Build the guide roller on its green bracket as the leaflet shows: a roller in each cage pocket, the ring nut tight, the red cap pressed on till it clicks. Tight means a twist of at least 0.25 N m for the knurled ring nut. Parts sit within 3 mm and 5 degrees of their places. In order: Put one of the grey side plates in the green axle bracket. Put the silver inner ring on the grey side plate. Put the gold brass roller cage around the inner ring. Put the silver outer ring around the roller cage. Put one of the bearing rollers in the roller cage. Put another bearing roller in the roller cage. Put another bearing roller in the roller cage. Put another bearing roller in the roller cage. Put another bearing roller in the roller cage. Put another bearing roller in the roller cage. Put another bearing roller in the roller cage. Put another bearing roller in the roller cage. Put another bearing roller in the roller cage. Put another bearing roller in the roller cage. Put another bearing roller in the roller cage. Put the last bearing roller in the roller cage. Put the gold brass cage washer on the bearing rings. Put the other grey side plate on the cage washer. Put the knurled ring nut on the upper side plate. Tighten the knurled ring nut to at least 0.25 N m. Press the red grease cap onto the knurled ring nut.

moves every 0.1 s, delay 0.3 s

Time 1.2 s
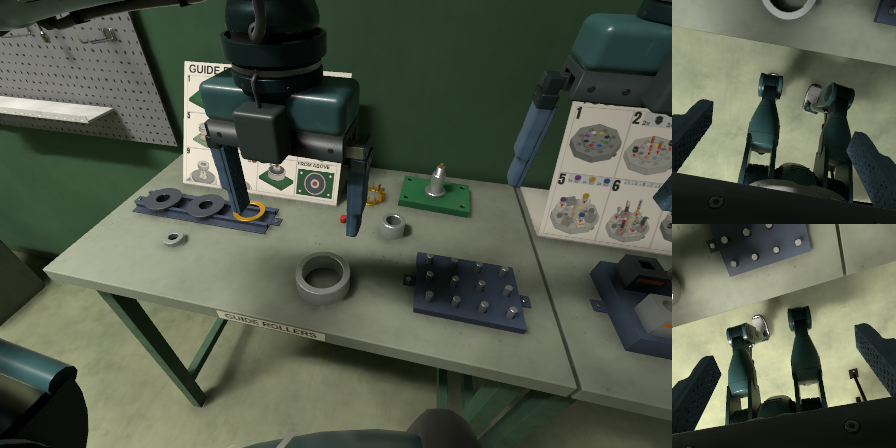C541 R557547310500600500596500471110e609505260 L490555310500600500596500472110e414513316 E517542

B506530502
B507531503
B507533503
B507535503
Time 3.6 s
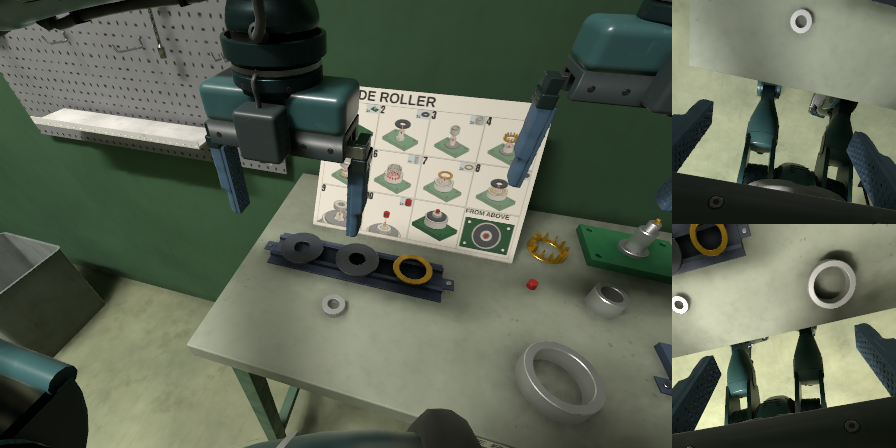C541 R557547310500600500596499471110e611505259 L490555310500600500596500472110e416513316 E517542

B505522502
B504519501
B504517501
B503515501
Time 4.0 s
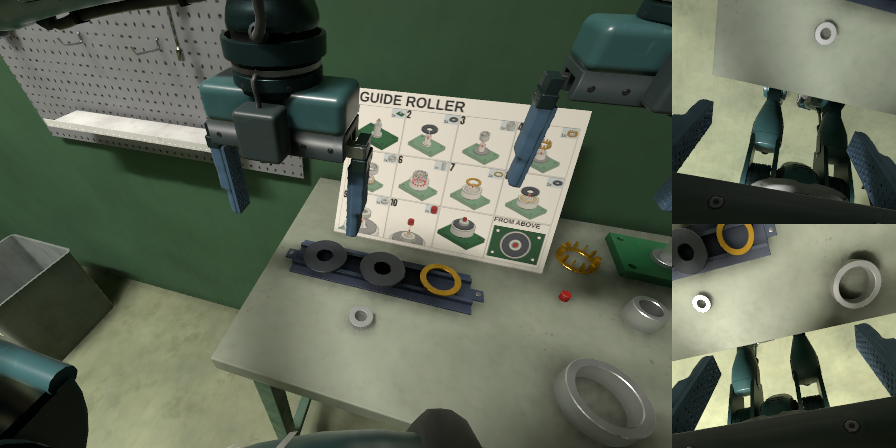C541 R557547310500600500596499471110e610505259 L490555310500600500596500472110e416513316 E517542

B503512501
B502508501
B501505501
hold
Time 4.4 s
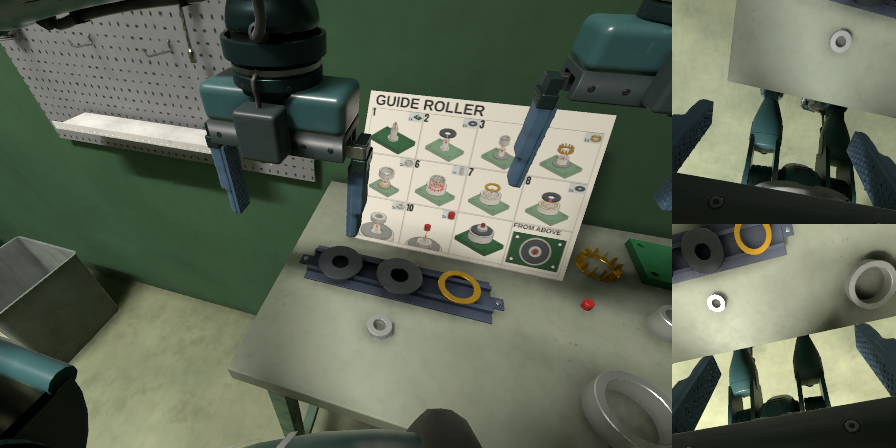C541 R557547310500600499596499471110e610505259 L490555310500600500596500472110e415513316 E517542

hold
hold
hold
hold
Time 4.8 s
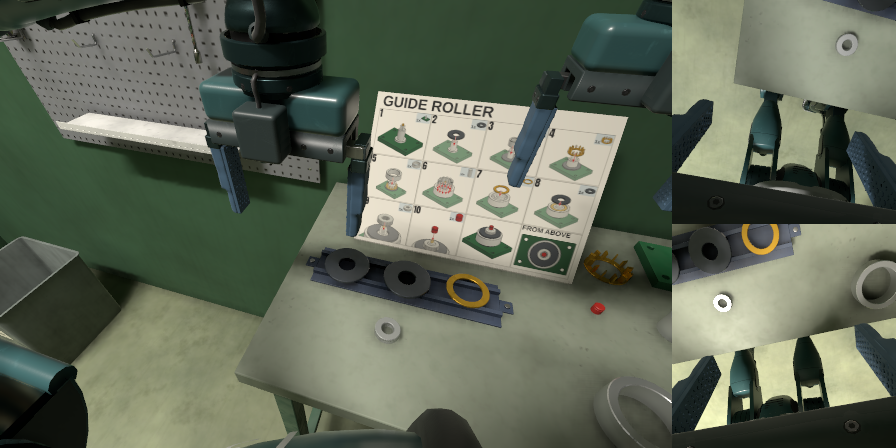C541 R557547310500600499596499471110e610505259 L490555310500600500596500472110e416513316 E517542

E499500
E486504
E459512
E426522
E400529
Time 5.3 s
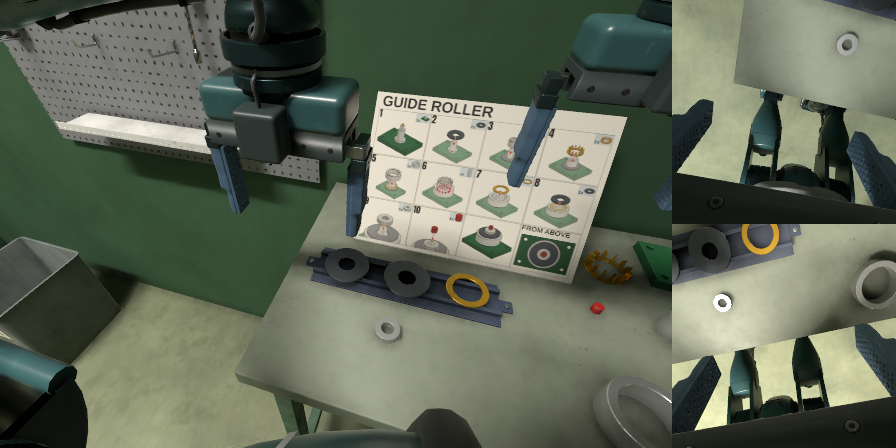C542 R556547310500600500596499472110e610504260 L489555310500600500596500473110e415513315 E516542

E392531
E404528
E435519
hold
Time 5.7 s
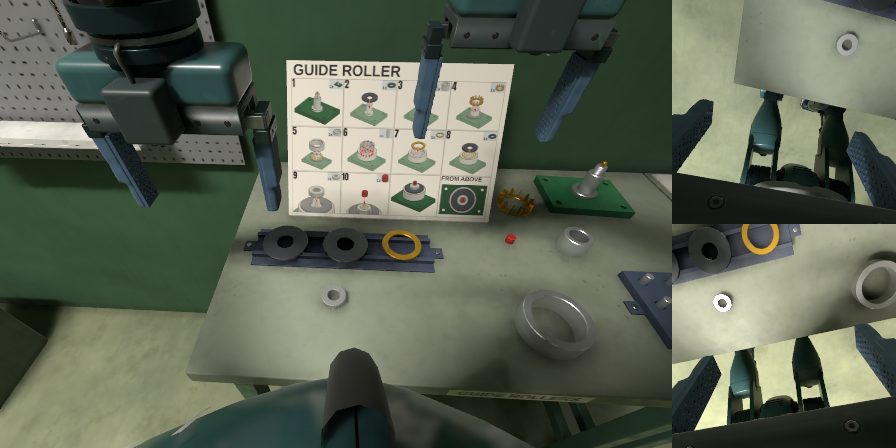C548 R525545326501600500600499507110e593502297 L462553302500600500600500508110e391511280 E496548

hold
hold
hold
hold
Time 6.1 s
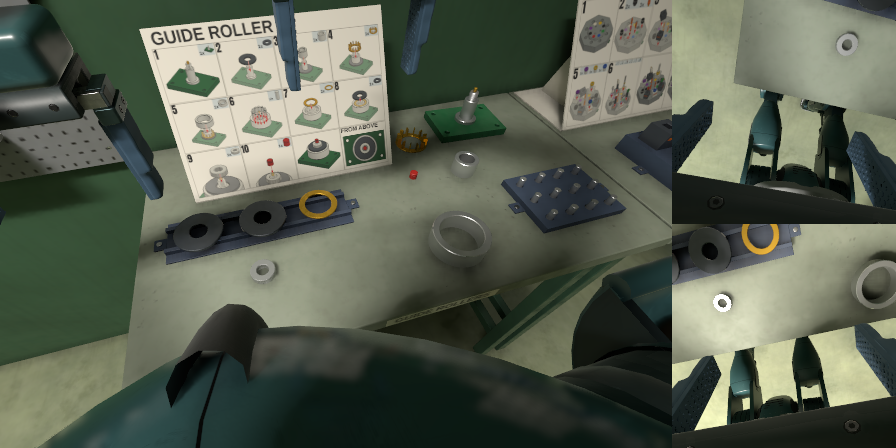C551 R503544329501600500596499529110e576501317 L447551292500600500596500530110e382510256 E483552

hold
R491506501500504500500 L492503496
R481513501500508500492 L482507492
R471522502500514500500 L471516488
R467529503500518500500 L464524484
R466533503500519500500 L461529482
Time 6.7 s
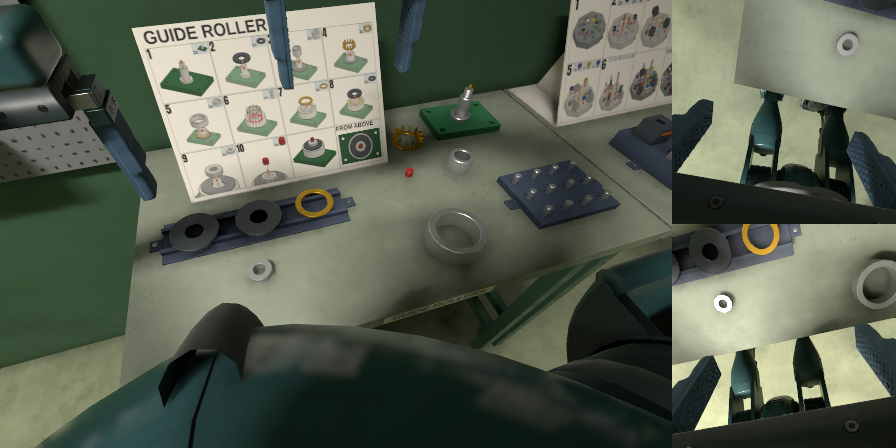C551 R500545330500600500597500526108e572501318 L445552291500600500595500530110e379512252 E483552

R467534502500519500500 L460530482
R467533502500520501500e468505506 L460531482e484525454
R467533503500520501500e467506504 L460530482
R467533503500519501500 L460530482
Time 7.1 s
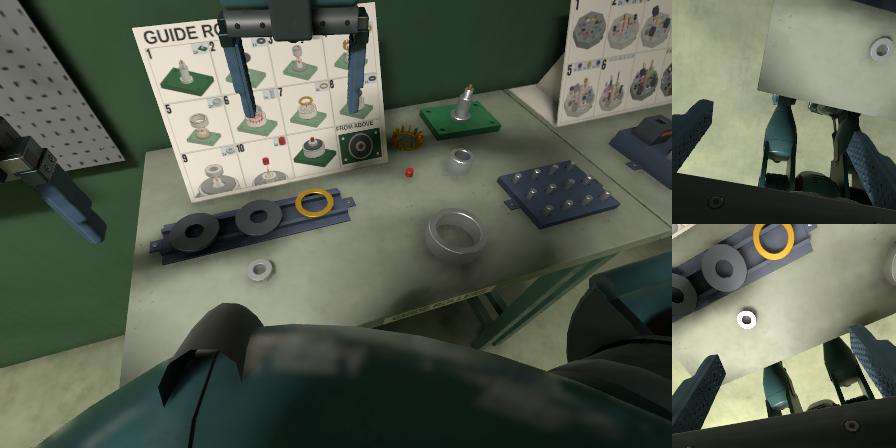C551 R487558331501600500600499501102e559504322 L430562285501600501595499530110e370523236 E483552

R466534503500519500500 L459530482
R466534503501520500500 L460528482
R467534502501520501500 L462526482
R467533502500520501500 L469520486
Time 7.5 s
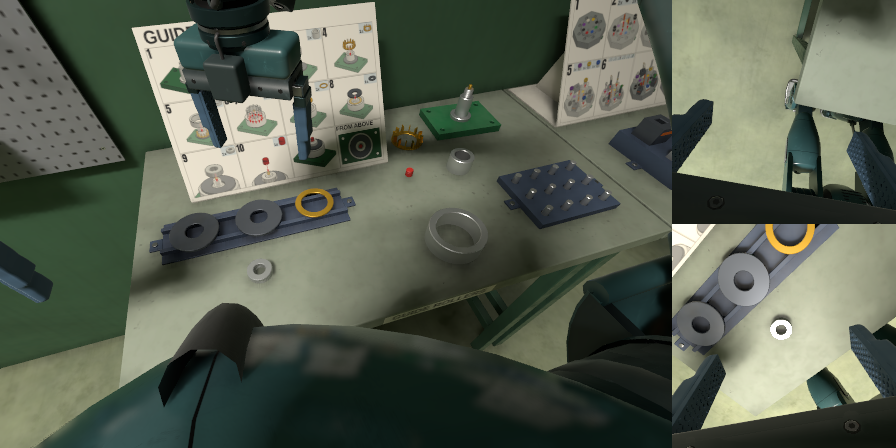C551 R475570331501600499597499476102e549506323 L415574278500600501595499530110e367531221 E483552

R467533503500519501500 L478513490
R467533503500519500500 L489506495
R467533503500519500500
R466534503500520501500
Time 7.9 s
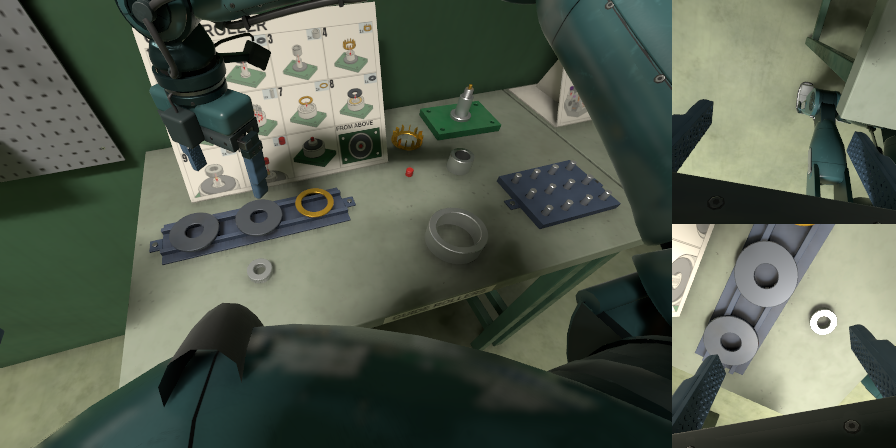C551 R461584332500600500586499449102e533513324 L399584271500600501595499530110e368539203 E483552

R467532503501519501500 L500500501
R473527502501516500500
R480520501500511500500
R490511501500506501500
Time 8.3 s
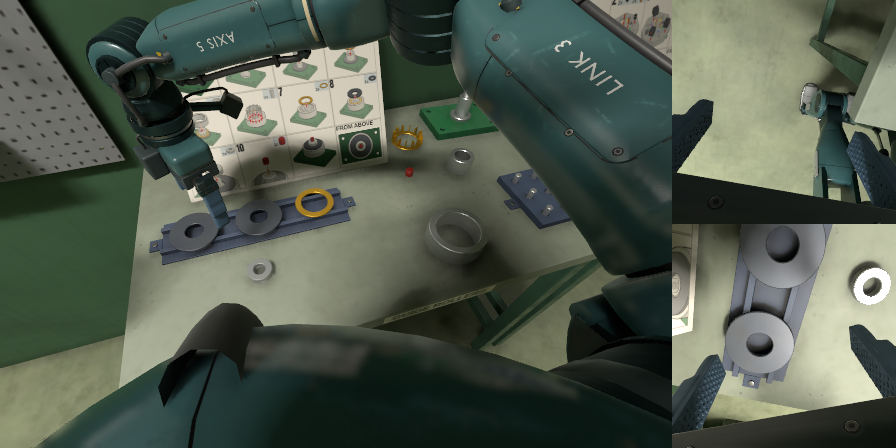C551 R447599333500600499568499427102e518524321 L396586270500600500595500530110e369540200 E483552

R497503501
hold
hold
R498514502
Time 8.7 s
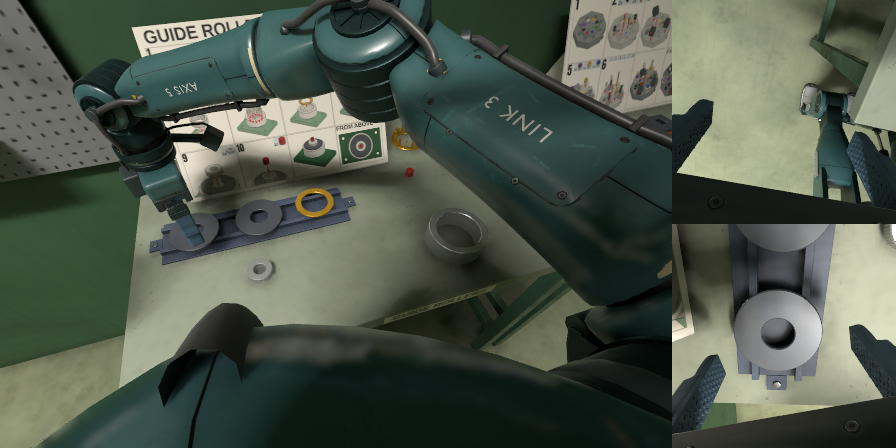C551 R438608334500600499554499416102e508532316 L396586270500600500595500530110e369540200 E483552

R497526504
R498524502
R500513501
R500508500
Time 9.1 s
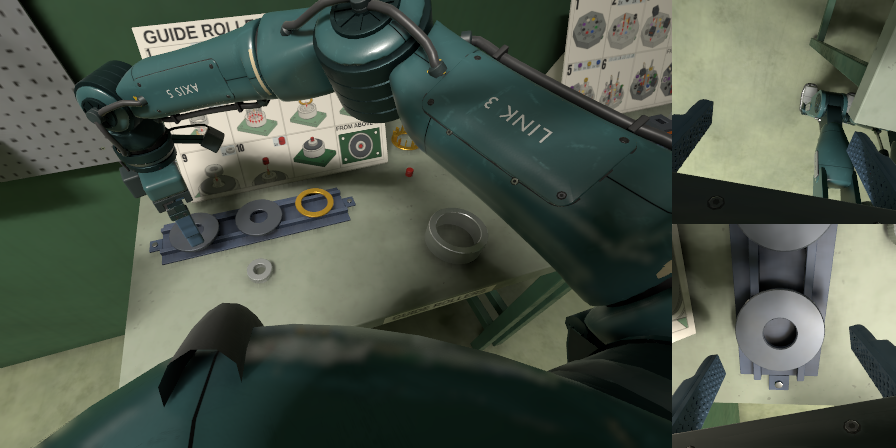C551 R437611334500600500554500416102e507536316 L396586270500600501595500530110e369540200 E483552

R500507500500500500480
hold
R500502500
hold
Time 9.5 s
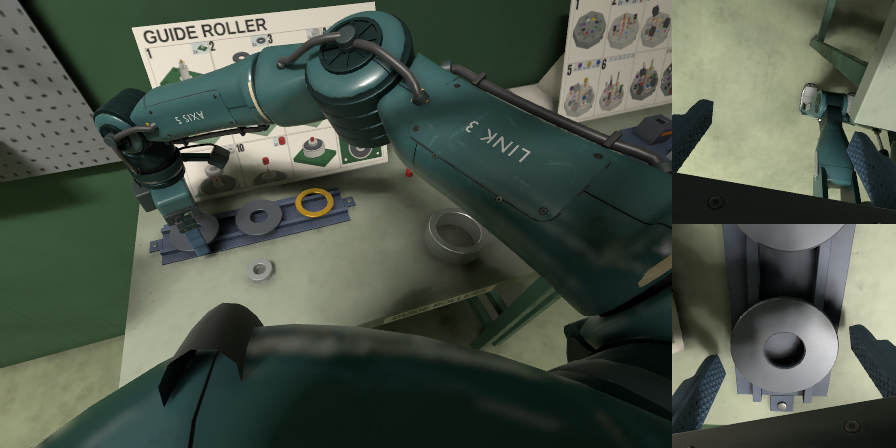C551 R437617335500600500554500416102e506539315 L396586270500600501595500530110e369540200 E483552

hold
R500488500
R500475500500500500496e502480500
R500459501e504471500
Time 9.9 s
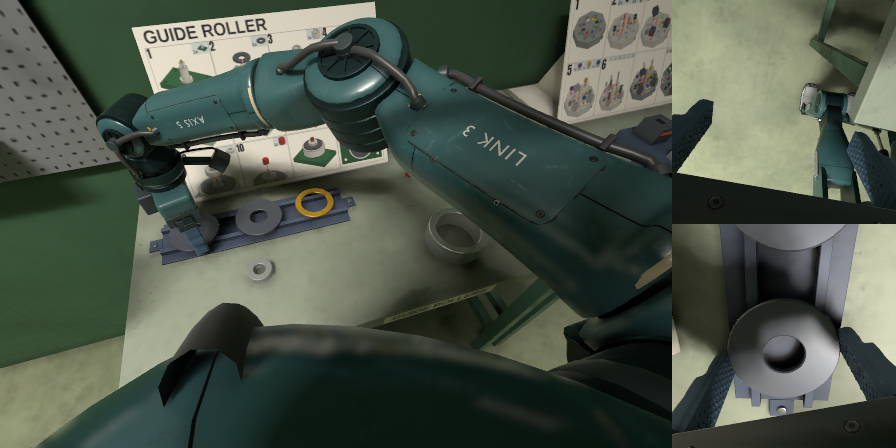C551 R437618335500600500554500416085e506539315 L396586270500600501595500530110e369540200 E483552

R500450499e506471500
R500446500e506472499
R501450499
R500460500
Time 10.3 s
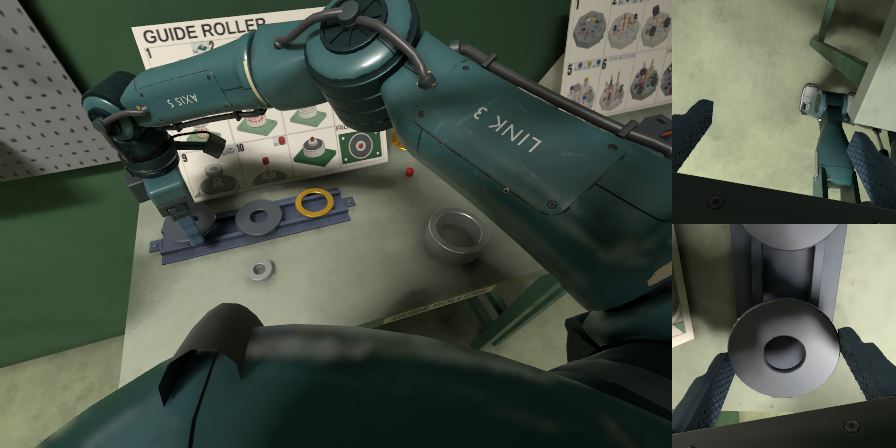C551 R437609335500600500554500416085e507532315 L396586270500600500595500530110e369540200 E483552

R500472500
R500486500
R500495500
hold
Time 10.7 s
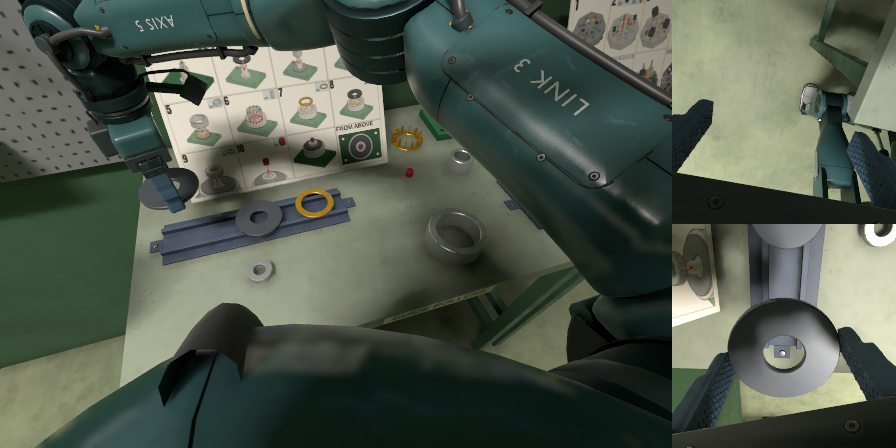C551 R437588335500600500554500416085e509522315 L396586270500600501595500530110e369540200 E483552

hold
hold
B503496500
B508489500
B515481500
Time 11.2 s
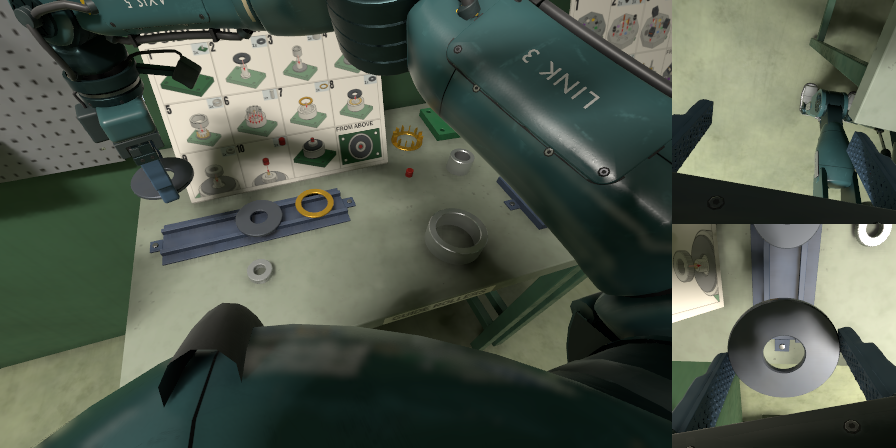C551 R437585335500600500554500416085e509521314 L396586270500600500595500530110e369540200 E483552

B520474500
R501500501 B523470500
B525467500
B525467500
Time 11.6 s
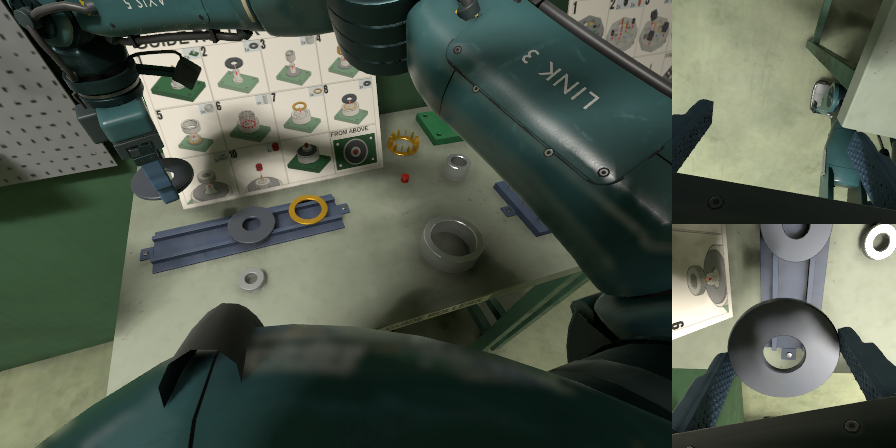C551 R437585335500600500554500416085e508521313 L396586270500600501595500530110e368540199 E483552

B523470500
B520474500
B516480500
B510487500
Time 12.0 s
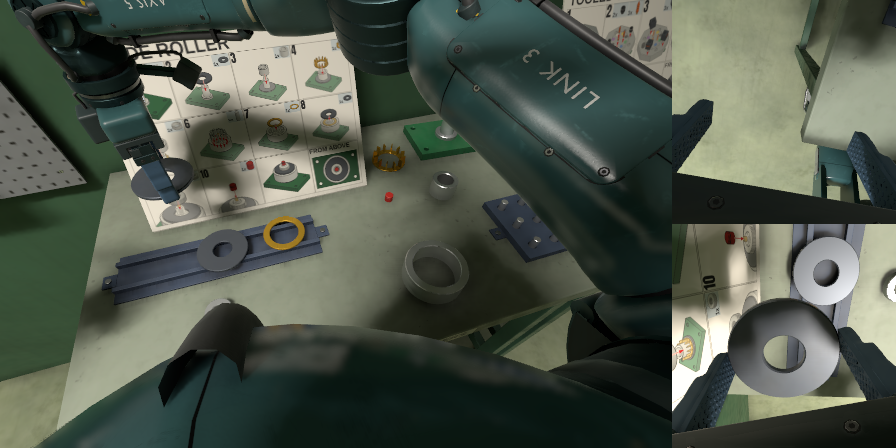C551 R437585335500600500554500416085e509521314 L396586270500600500595500530110e369540200 E483552

B504494500
hold
hold
hold
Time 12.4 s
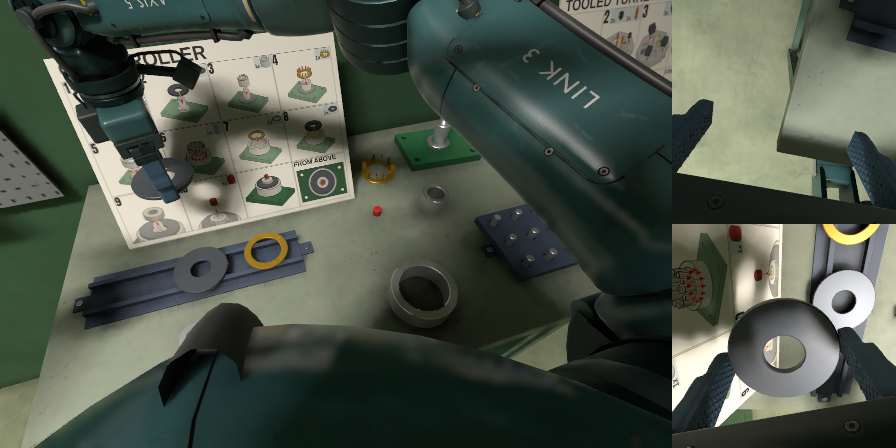C551 R437585335500600500554500416085e508521314 L396586270500600500595500530110e368540199 E483552

hold
hold
R502487500
R505475502
R516466508
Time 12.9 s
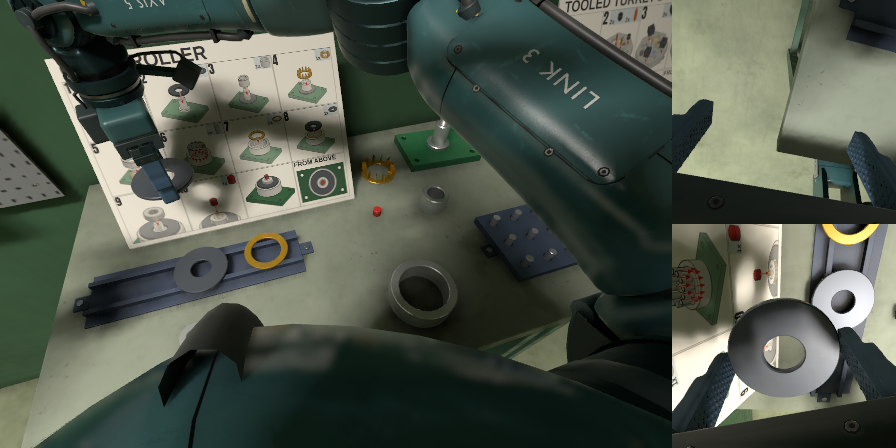C551 R437585335500600500554500416085e509521314 L396586270500600500595500530110e369540200 E483552

R528467514
R539476521
R545487523
R548495525
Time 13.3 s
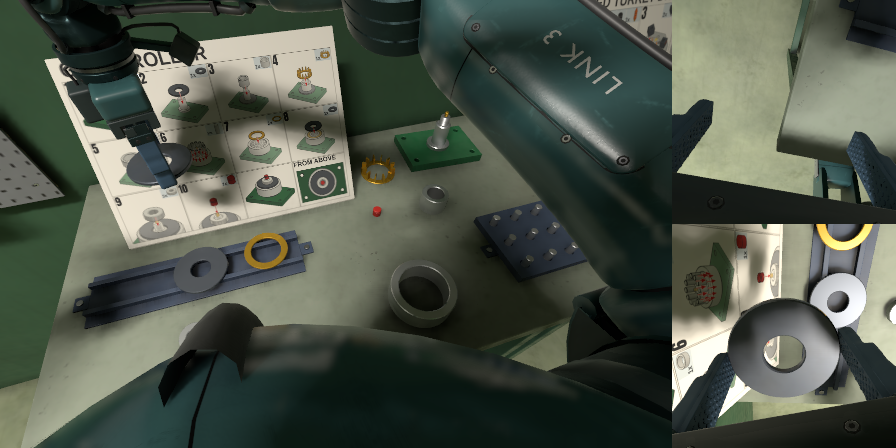C551 R440577336500600500554500416085e512516315 L396586270500600501595500530110e369540200 E483552

R548498525
R549499525e542495509
R549499525e540495506
R548498525
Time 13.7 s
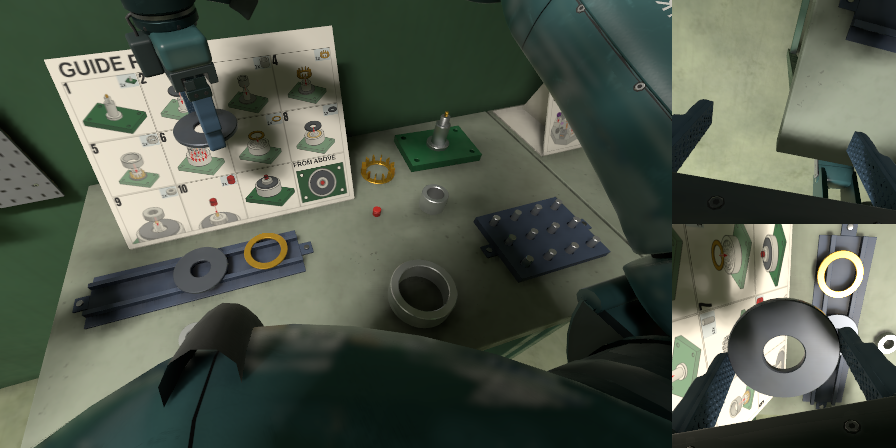C551 R460570347500600500554500416085e534510323 L396586270500600501595500530110e369540200 E483552

R548499525
R548499525
R549499525
R548499525
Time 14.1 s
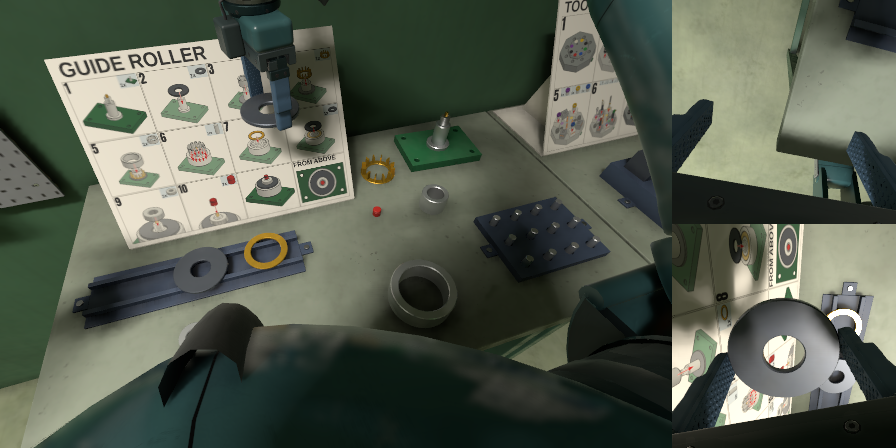C551 R481570358500600500554500416085e550510325 L396586270500600501595500530110e369540200 E483552

R548499525501500500500e531503497
R548499525e527502496
R548499525e524504497
R548499525e522506497
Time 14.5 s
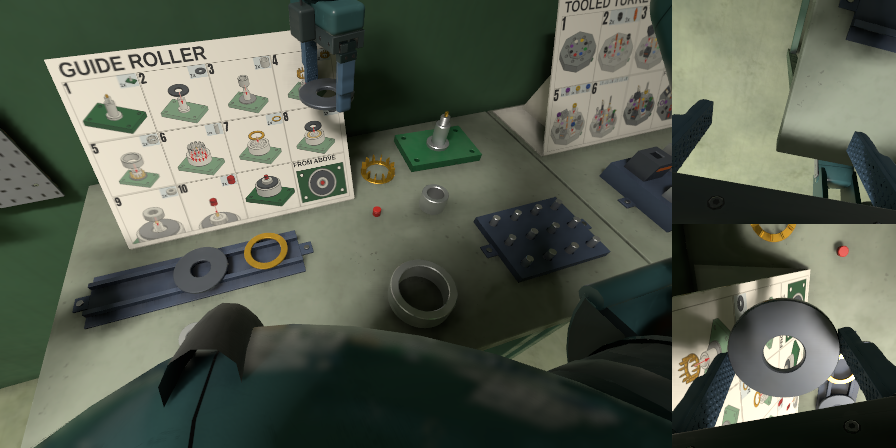C551 R499570367500600499554499416085e561511325 L396586270500600501595500530110e369540200 E483552

R548499526e518505497
R548499525
R548499525
R548500525
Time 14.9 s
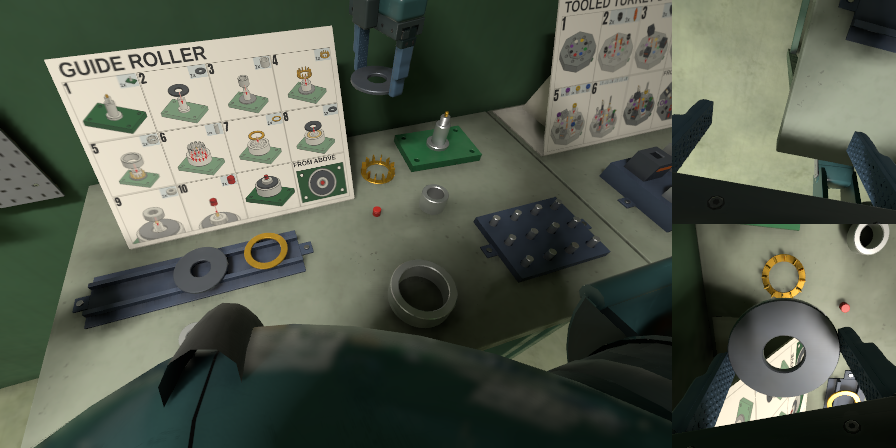C551 R520570378500600500554500416085e572513324 L396586270500600501595500530110e369540200 E483552

R547503525
R543512523
R538524520
R528537515
